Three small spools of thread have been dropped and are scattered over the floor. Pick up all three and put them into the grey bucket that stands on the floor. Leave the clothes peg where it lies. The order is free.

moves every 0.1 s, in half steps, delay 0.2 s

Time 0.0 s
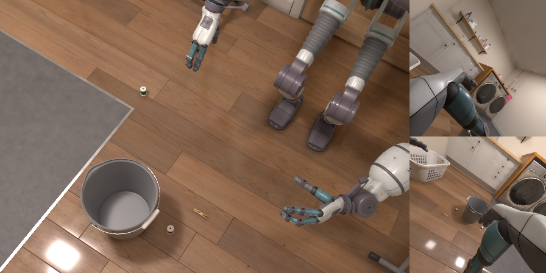C563 R526848511499600500448499415119t521486652i530630654m506630655e581761635 L599856381409500542540530587119t521513652i530370654m506370654e737829449

hold
R500504500 L500504500e504500493
R500514500e501512498 L501516502e513504480
R501528502e503522497 L502532501e519512470
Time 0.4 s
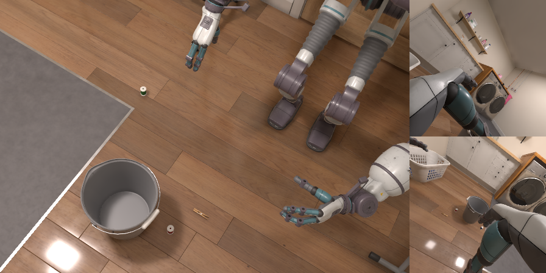C563 R526848511499600500448499415119t521486652i530630654m506630655e581761635 L599856381409500542540530587119t521513652i530370654m506370654e737829449

R501542502e505532495 L500546500e518524466
R500552500502500499500e504540493 L499554498e514532467
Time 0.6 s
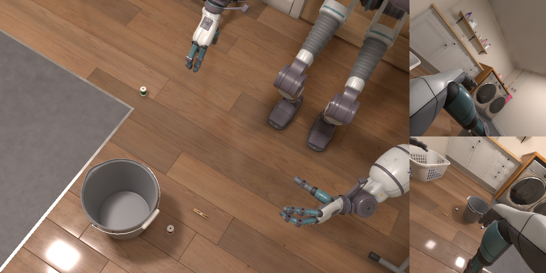C563 R526850511499600500448500415119t521486652i530630654m506630655e581762635 L599858381409500542540530587119t521513652i530370654m506370654e738829447

R500556500e502542491 L500556500502500499500e513536472
R500552500e502538493 L502552499e512536476
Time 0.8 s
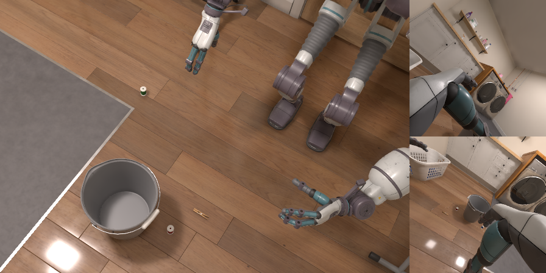C563 R526855511500600500448500415119t521486652i530630654m506630655e582765634 L599863381409500542540530587119t521513652i530370654m506370654e740832444

R500546500e503532495 L500546500e511536478
R500544500e503530495 L500544500e509536481
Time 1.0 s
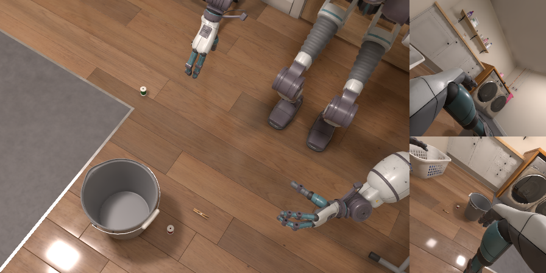C563 R526861511500600501448501415119t521486652i530630654m506630655e582770633 L599869381409500542540529587119t521513652i530370654m506370654e741835441

R500542500e503528495 L500540500e510536483
R500542500e502528493 L500538500e510536483
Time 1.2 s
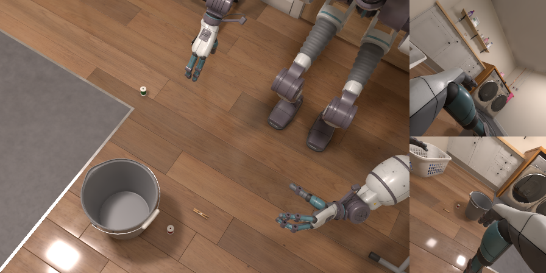C563 R526865511500600501448501415119t521486652i530630654m506630655e582773633 L599874381409500542540529587119t521513652i530370654m506370654e742839438

R501548502499500498500e500532492 L500540500e507536481
R501552504501500498500e498532492 L498542501e507536481
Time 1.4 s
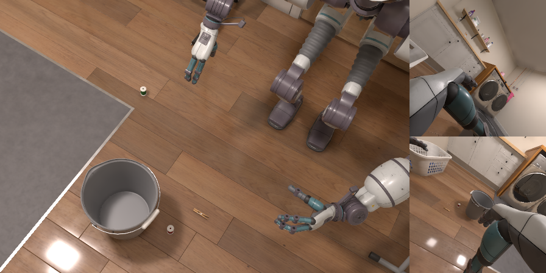C563 R526870511500600501448500415119t521486652i530630654m506630655e582776632 L599878381409500542540529587119t521513652i530370654m506370654e743843437

R501550504503500497500e494532493 L498540499e507536481
R501548502e494532491 L499538498e509534481
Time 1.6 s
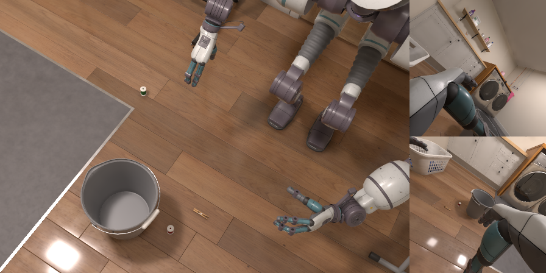C563 R526875512500600501448501415119t521486652i530630654m506630655e582779632 L599883381409500542540529587119t521513652i530370654m506370654e744847435

R501548502504500499500e494532491 L499538498498500501500e509532479
R501542502e494528493 L500532500e510530477
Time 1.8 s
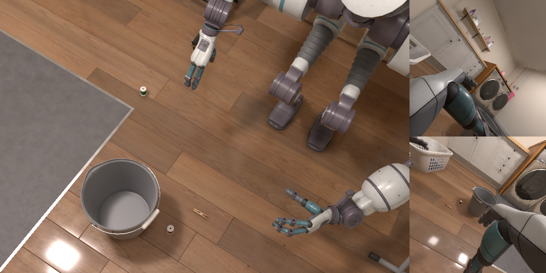C563 R526880512501600502448502415119t521486652i530630654m506630655e582783631 L599887381409500542540529587119t521513652i530370654m506370654e744850433

R502526499501500498500e497520495 L499520498e512522476
R500512500e499508498 Le509508481
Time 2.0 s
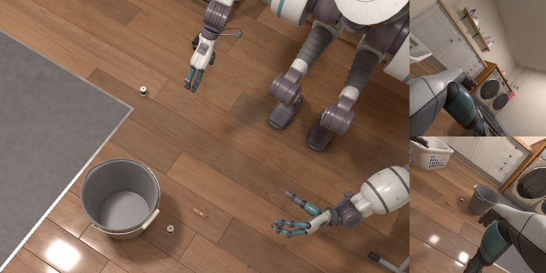C563 R526885512502600503448504415119t521486652i530630654m506630655e581786630 L599891381409500542540529587119t521513652i530370654m506370654e745854431

R500502500500500500500e501500502
hold
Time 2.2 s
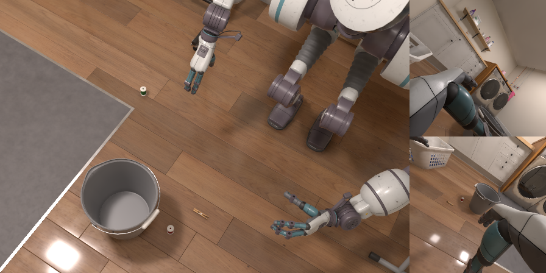C563 R526887512502600504448504415119t521486652i530630654m506630655e581788629 L599892381409500542540530587119t521513652i530370654m506370654e747856428

hold
hold
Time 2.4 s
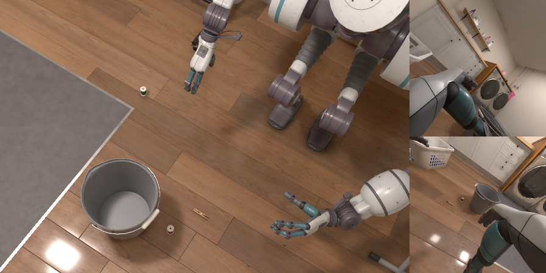C563 R526887512502600504448504415119t521486652i530630654m506630655e581788629 L599892381409500542540530587119t521513652i530370654m506370654e747856427

R483512492499502498500t500501501i500499501m500498500
R467522484498504499500t500505501i500495501m500495500
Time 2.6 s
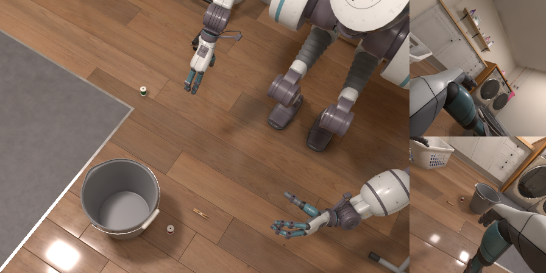C563 R526887512502600504448504415119t521486652i530630654m506630655e581788629 L599892381409500542540530587119t521513652i530370654m506370654e747856427

R448534475495506497500t500508501i500492501m500492500 L500502500
R435540468493508496500t500511501i500491500m500490500
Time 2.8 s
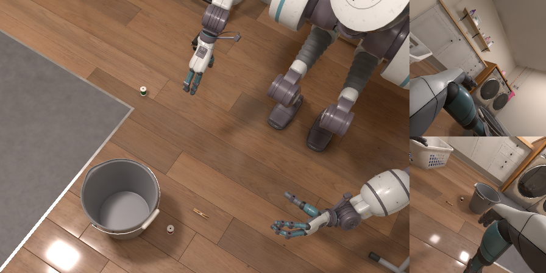C563 R524889511503600503447504415119t521487652i530629654m506629654e580789629 L599892381409500542540530587119t521513652i530370654m506370654e747856427

R423548460490512494500t500512501i500495499m500489500
R414554459490516492500i500497498m500489500
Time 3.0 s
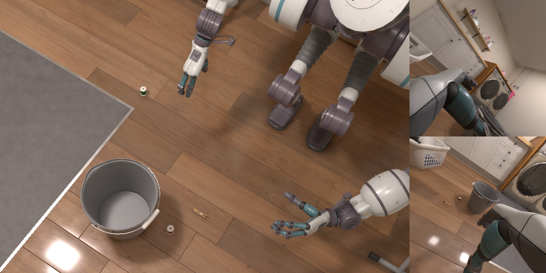C563 R519892508504600501445503416110t521491653i530619657m506624654e575794627 L599892381409500542540530587119t521513652i530370654m506370654e747856427

R411554460488518493500i500496499m500489500
R410552458486518493500t500501498i500493499m500489500
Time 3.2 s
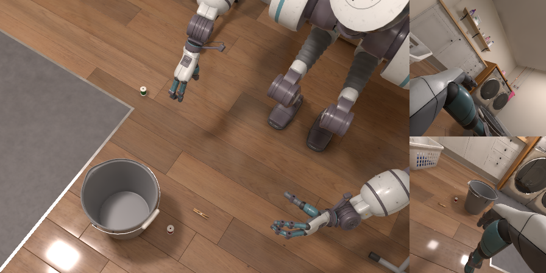C563 R510898504506600497441502419095t521501656i530616655m506617654e569801625 L599892381409500542540530587119t521513652i530370654m506370654e747856427

R411550460483518492500t500504499i500491500m500489500
R411552460483520492500t500508500i500490500m500489500
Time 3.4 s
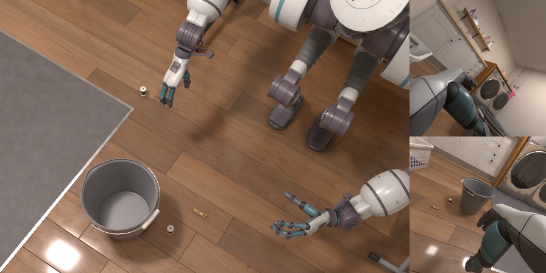C563 R501903500509599492436500423089t522503654i530614655m506610654e563808621 L599892381409500542540530587119t521513652i530370654m506370654e747856427

R409552460483522492500t500510500i500489500m500495500
R409550460483522492500t500511500i500489500m500495500
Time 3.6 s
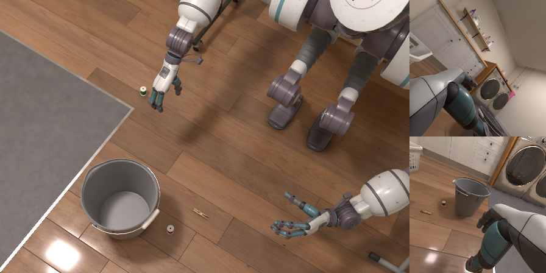C563 R492908495512598486431498427080t522505653i530608655m506603655e557814616 L599892381409500542540530587119t521513652i530370654m506370654e747856427

R409550460483522490500t500510500i500496500m500496500
R411552462483524490500t500503500i500496500
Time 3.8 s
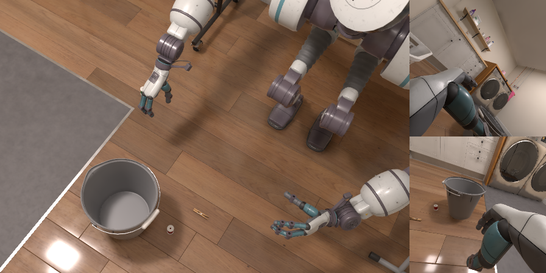C563 R482914490514597479426496433068t522511654i530601655m506599655e552820611 L599892381409500542540530587119t521513652i530370654m506370654e747856427

R409552462483524490500t500506499i500494499m500496499
R411552462483524492500t500499500i500499500m500499500
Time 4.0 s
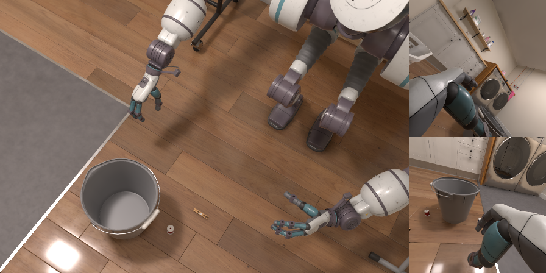C563 R473919486516595472421496439059t522517653i530597655m506596655e546825606 L599892381409500542540530587119t521513652i530370654m506370654e747856427

R409550460483522492500t500502500i501500500
R411552460483522492500t500501500i500502500m500501500
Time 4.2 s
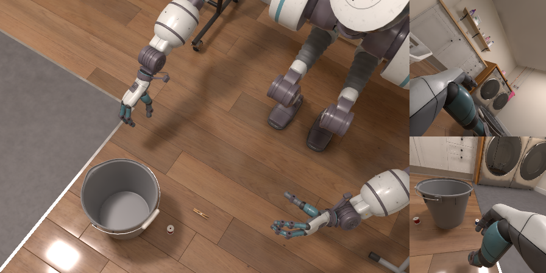C563 R463924482517592465416495447054t522519653i530594654m506594654e542830600 L599892381409500542540530587119t521513652i530370654m506370654e747856427

R409552460485522491500m500501500e462550427
R414554459485522491500
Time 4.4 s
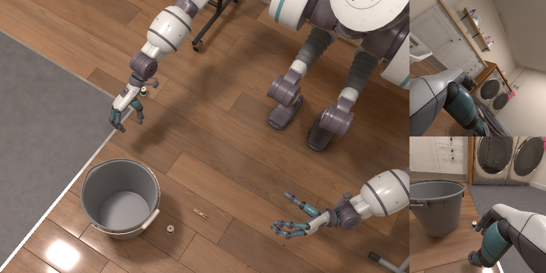C563 R454929477517589458412495454055t522519653i530595654m506595654e537835594 L599892381409500542540530587119t521513652i530370654m506370654e747856427

R414556459486520493500
R414556459486520493500
